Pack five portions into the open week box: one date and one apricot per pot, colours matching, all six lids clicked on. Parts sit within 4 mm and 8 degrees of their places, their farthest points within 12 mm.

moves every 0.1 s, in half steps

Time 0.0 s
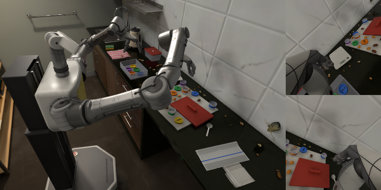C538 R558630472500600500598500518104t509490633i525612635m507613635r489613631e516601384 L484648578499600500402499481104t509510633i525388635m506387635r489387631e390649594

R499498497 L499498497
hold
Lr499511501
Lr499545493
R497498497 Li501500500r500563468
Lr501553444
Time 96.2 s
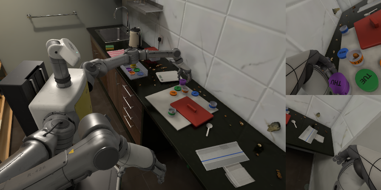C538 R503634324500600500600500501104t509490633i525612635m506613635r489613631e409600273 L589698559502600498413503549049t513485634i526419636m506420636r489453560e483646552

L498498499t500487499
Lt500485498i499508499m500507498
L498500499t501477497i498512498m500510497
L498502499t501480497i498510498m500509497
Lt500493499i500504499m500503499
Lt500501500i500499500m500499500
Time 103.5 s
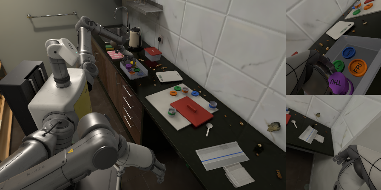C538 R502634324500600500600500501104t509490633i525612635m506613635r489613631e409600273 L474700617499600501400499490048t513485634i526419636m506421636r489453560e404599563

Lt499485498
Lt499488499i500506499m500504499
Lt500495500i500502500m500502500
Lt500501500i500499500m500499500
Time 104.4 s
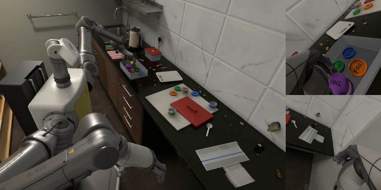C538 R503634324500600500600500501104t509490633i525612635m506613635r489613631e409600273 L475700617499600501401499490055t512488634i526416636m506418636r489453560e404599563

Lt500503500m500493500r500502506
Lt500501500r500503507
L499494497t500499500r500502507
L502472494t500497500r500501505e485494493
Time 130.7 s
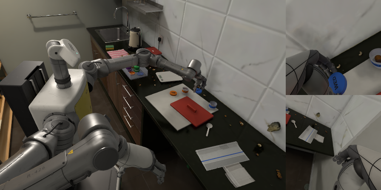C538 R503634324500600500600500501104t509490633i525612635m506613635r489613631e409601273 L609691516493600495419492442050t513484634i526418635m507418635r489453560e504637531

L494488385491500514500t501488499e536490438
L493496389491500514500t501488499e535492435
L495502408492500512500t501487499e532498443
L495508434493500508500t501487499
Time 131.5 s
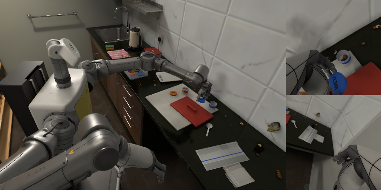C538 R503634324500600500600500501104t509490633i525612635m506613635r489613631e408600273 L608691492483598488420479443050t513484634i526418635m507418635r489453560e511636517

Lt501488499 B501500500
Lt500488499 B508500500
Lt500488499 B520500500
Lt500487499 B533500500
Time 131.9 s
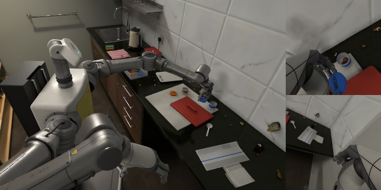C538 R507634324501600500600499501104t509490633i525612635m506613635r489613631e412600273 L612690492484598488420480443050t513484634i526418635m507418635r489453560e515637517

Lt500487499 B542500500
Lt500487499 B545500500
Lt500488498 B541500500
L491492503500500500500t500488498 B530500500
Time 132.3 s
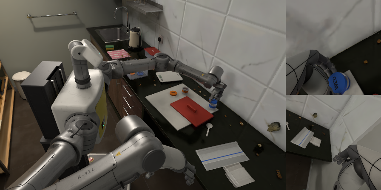C538 R526635324500600500600500501104t509490633i525612635m506613635r489613631e429600273 L631692492483598488421479443050t513484634i526418635m507418635r489453560e532637517

L489490503t500488498 B516500500
Lt500488499
Lt500488499
Lt500488499
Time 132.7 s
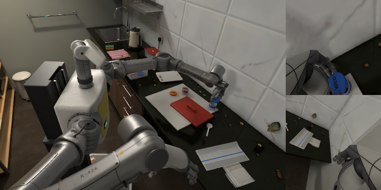C538 R526634324501600500600499501104t509490633i525612635m506613635r489613631e432600273 L632691492483598488420479443050t513484634i526418635m507418635r489453560e536636518

Lt500487499
Lt500487499
Lt500487498
Lt500488498
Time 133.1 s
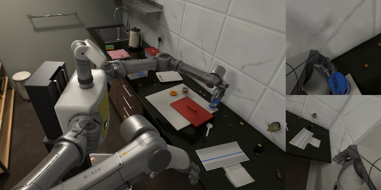C538 R528634324500600500600500501104t509490633i525612635m506613635r489613631e433600273 L633692492483598488421479443050t513484634i526418635m507418635r489453560e536636517

Lt500488498
Lt500488499
Lt500488499
L497502501t500488499
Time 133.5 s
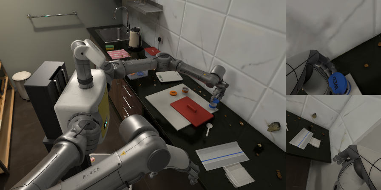C538 R527634324500600500600500501104t509490633i525612635m506613635r489613631e433600273 L632692492483598488421479443050t513484634i526418635m507418635r489453560e536636517

L497510503503500497500t500487499
L495518503506500495500t500487499
L497520503t500487498
L497514501t500488498
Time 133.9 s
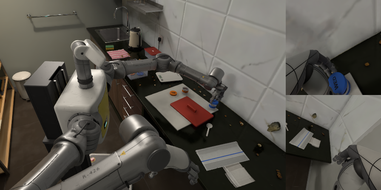C538 R527634324500600500600500501104t509490633i525612635m506613635r489613631e433600273 L632695493485598491420482443050t513484634i526418635m507418635r489453560e536638518

L494508498t500488498
L490504497503500499500t500488499
L490502497507500492500t500488499
L490502497509500486500t500488499
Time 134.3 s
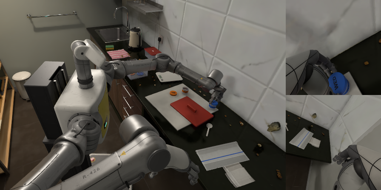C538 R527634324500600500600500501104t509490633i525612635m506613635r489613631e433600273 L631696492487599493420485442050t513484634i526418635m507418635r489453560e535639519

L490502497509500484500t500487498
L490502497511500485500t500487498
L492504498511500485500t500487498
L494506498509500486500t500488499
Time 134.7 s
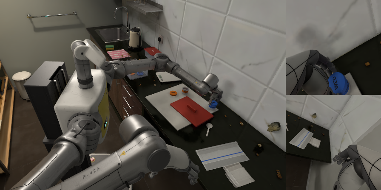C538 R527634324500600500600500501104t509490633i525612635m506613635r489613631e433600273 L630697491499600502419500442050t513484634i526418635m507418635r489453560e533641523

L496504499505500491500t500488499
Lt500488499
Lt500487499
Lt500488499
L497500501t500483497i499507499m500508498r500501500
L497502501t501476495i499511498m499511497
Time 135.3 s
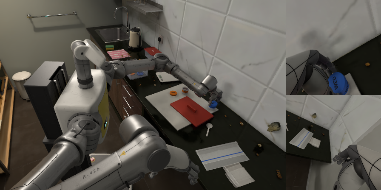C538 R527634324500600500600500501104t509490633i525612635m506613635r489613631e433600273 L630698491502600503419503442050t513484634i526418635m507418635r489453560e533641524

L497504501t501476495
L497508501t501476495i499513498m499513497
L497512501t501476495
L497518501t501476495
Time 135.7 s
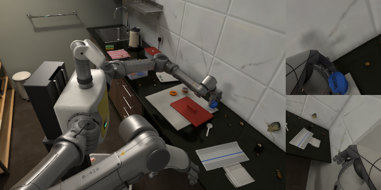C538 R527634324500600500600500501104t509490633i525612635m506613635r489613631e433600273 L630698491502600503419503442048t513483634i526418635m506418635r489454560e533642524

L499520502t501476495
Lt501476495
L497518501t501476495
Lt501476495m501511497
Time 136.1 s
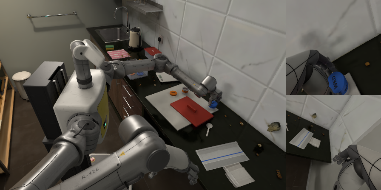C538 R527634324500600500600500501104t509490633i525612635m506613635r489613631e433600273 L630699491502600503419504442048t513483633i526418635m506419635r489454560e533642523

Lt501476495
L497508501t500478497i498511499m500510498
L497482501t500481497i498510499m500509498e500484500
L491454508500498500500t500482498i499509499m500509499e498468508
L472424523501494498500t500483498m500508499
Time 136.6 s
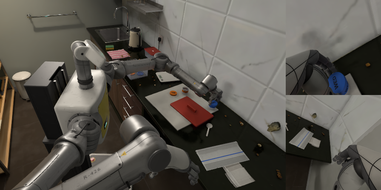C538 R528634324500600500600500501104t509490633i525612635m506613635r489613631e434601273 L630696491502600503419503441049t513483634i526418636m507418635r489454560e533639524

L447414542501490498500t500484498i499509499
L427436561501486498500t500484498i499508499
L417460573501486498500t500484498
L411484577500486500500t500485498m500507498e436478577
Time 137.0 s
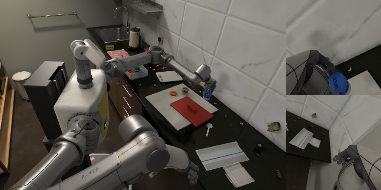C538 R527634324500600500600500501104t509490633i525612635m506613635r489613631e433600273 L617683502504600504424506435049t513484634i526418636m507418636r489454560e523633538

L409492578500486500500t500485498
L407496578500486500500t499485498
L407498578500486500500t499485498
L409498578498486499500t499485498
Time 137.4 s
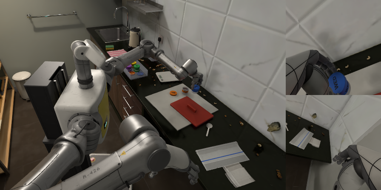C538 R527634324500600500600500501104t509490633i525612635m506613635r489613631e433601273 L599681517505600504431507428049t513484634i526418636m507418636r489454560e508629553

L409500578500486500500t499485498
L407500578500486500500t499485498e413474551
L407500578500486500500t499485498e411470544
L409498578501486498500t499485498e403468541
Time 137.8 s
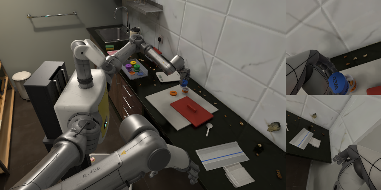C538 R527634324500600500600500501104t509490633i525612635m506613635r489613631e433600273 L580681533506600505439508422049t513484634i526418636m507418636r489454560e489624564

L409500578501486498500t499485498
L409498577501488498500t499485498
L407498576498488499500t499485498
L408498574498486499500t499485498
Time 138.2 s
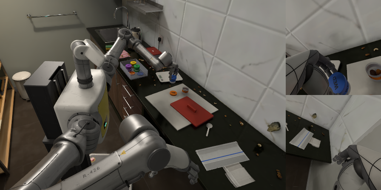C538 R527634324500600500600500501104t509490633i525612635m506613635r489613631e433600273 L562682548508600505446509416049t513484634i526418636m507418636r489454560e467617569

L410498575500486500500t499485498
L410500575501486498500t499485498
L409498577501486498500t499485498
L410498575501486498500t499485498
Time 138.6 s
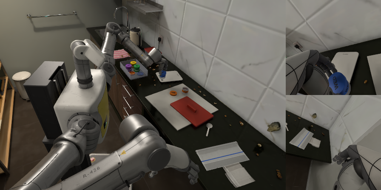C538 R527634324500600500600500501104t509490633i525612635m506613635r489613631e434600273 L543682564509599506455509411049t513484634i526418636m507418636r489454560e446608569

L410498575499486497500t499485498i498508499
L410498575499486497500t499485498e412460473
L407498576501486498500t499485498
L410498575501488498500t499485498
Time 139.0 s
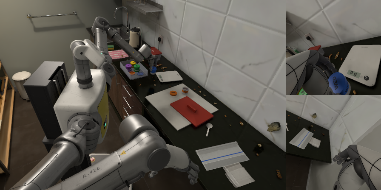C538 R527634324500600500600500501104t509490633i525612635m506613635r489613631e434600273 L524682579510599506464510407049t513484634i525418636m507418636r489454560e428599563

L410500575499488497500t499485498
L410500575499486497500t499485498
L415502570501486498500t499485498
L432506556501490498500t499485498
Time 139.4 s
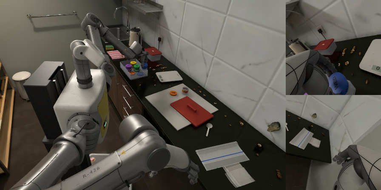C538 R527634324500600500600500501104t509490633i525612635m506613635r489613631e434600273 L506682594511599507472510404049t513484634i525418636m507418636r489454560e416592555

L452510540501492498500t499485498
L475506519t499485498
Lt499485498
Lt499485498
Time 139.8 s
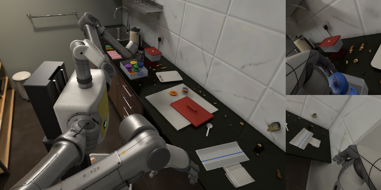C538 R527634324500600500600500501104t509490633i525612635m506613635r489613631e434600273 L500684599512599507476510403049t513484634i525418636m507418636r489454560e413591553

Lt499485498
Lt499485498
Lt499485498
L499498497t499485498
Lt499485498
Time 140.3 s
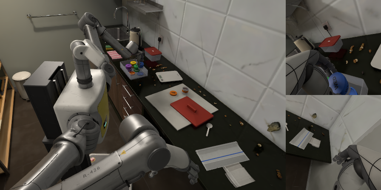C538 R527634324500600500600500501104t509490633i525612635m506613635r489613631e434600273 L500684599512599507476510403049t513484634i525418636m507418636r489454560e413591553

Lt499485498
Lt499485498
Lt498485498
Lt498485498
L496512499501500498500t498485498
L494530498503500497500t498485498
L494544498506500495500t498485498
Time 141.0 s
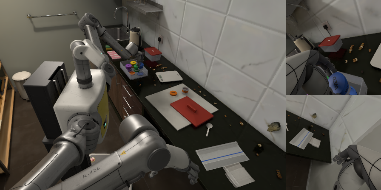C538 R527634324500600500600500501104t509490633i525612635m506613635r489613631e434600273 L500685599513599508476511404049t513484634i525418636m507418636r489454560e414592554

L496548499t498485498
L496542499t498485498i500507499
L498532499t498485498
L498520499t498485498
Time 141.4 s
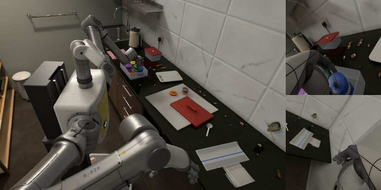C538 R527634325500600500600500501104t509490633i525612635m506613635r489613631e434600273 L500695599514598510476513404049t513484634i526418636m507418636r489454560e417596558

L499514497t498485498
L497508497t498485498
L492504498t498485498
L496502499496500507500t498485498
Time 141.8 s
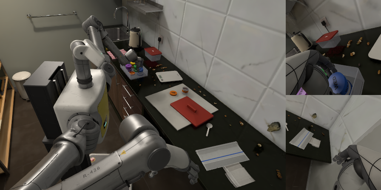C538 R527634324500600500600500501104t509490633i525612635m506613635r489613631e434600273 L499698599514598510476513404049t513484634i526418636m507418636r489454560e418596559

L507504504490500518500t498485498
L509504505490500518500t498485498
L506502502t498485498
Lt498485498
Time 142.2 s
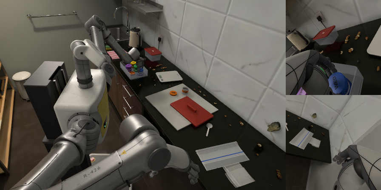C538 R528634325500600500600500501104t509490633i525612635m506613635r489613631e434600273 L500699599505600504475505403049t513484634i526418636m507418636r489454560e422596560

Lt498485498
Lt498485498
Lt498485498
Lt498487498m500506499
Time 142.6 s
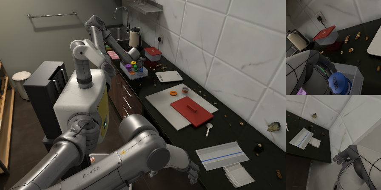C538 R527634324500600500600500501104t509490633i525612635m506613635r489613631e434600273 L500699599505600505475506403049t513484634i526418636m507418636r489454560e422596560

Lt499494499i499503499m500503499
Lt500501500i500499500m500499500
hold
Li500499500m500499500
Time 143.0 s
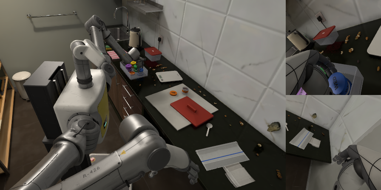C538 R527634324500600500600500501104t509490633i525612635m506613635r489613631e434600273 L500699599505600505475506403053t513486634i526417636m507417636r489454560e422596560

Lt500501500i500499500m500499500
Lt500501500i500498500m500498500
Lt499504500i500495500m500495500r500501502
Lt500502500i500495500r500501505
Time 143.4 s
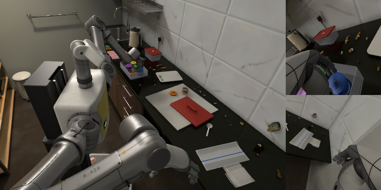C538 R527634324500600500600500501104t509490633i525612635m506613635r489613631e434600273 L500699599505600505475506403057t512487634i526415636m507415636r489454561e422596560

Lt500501500i500497500r500501506
Lt500498500r500501506
L498478499r500501505e485498495
L501450498r500501504
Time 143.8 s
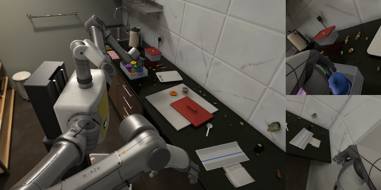C538 R528634325500600500600500501104t509490633i525612635m506613635r489613631e434600273 L500698599505600505475506403059t512487634i526412636m507412636r489456568e421596559

L517434478r500501503
L543438448499500502500m500499500
L565458426t500501500i500498500m500498500
L576480417
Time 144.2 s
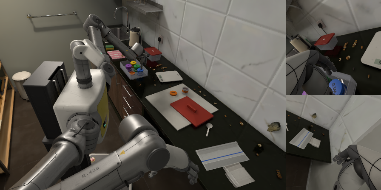C538 R527634324500600500600500501104t509490633i525612635m506613635r489613631e434600273 L508686591504600505476506403060t512487634i526411636m507411636r489457571e421595559

L579496414497500501500
L579500414t500501500
L577500413
L578498411499502502500
